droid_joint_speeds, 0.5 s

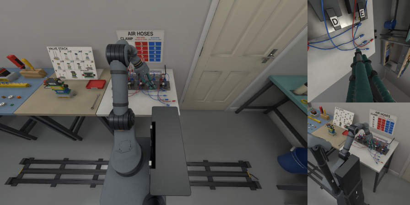R joints 76 15 33 88 -55 84 -37, -47 -515 972, -48 14 -87, -80 -47 37, 22. Torso joints 721. Base. Head -89 52. Camera -59 93 1548, 1 -61 -79, -100 -1 0

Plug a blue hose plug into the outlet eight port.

[-0.04, 0.10, 0.19, 0.61, -0.42, -0.38, 0.36, 0.83, 0.000, 0.000, 0.000, 0.000, 0.00, 0.00]
